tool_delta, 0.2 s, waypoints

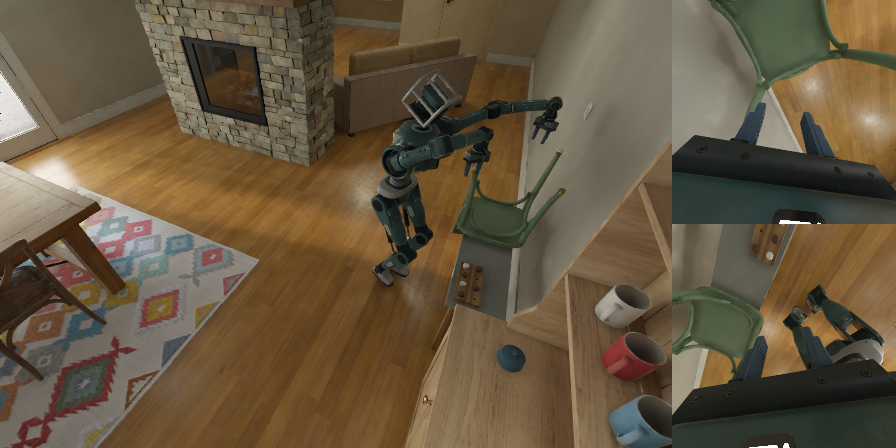R 675 886 1309, 1 100 0, -97 1 -26, 50. L 1169 885 1647, 0 100 0, -46 0 89, 50. Base. Camera 2033, 0 69 73, 100 0 0

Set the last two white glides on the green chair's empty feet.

R500500501 L500501499 B518430542
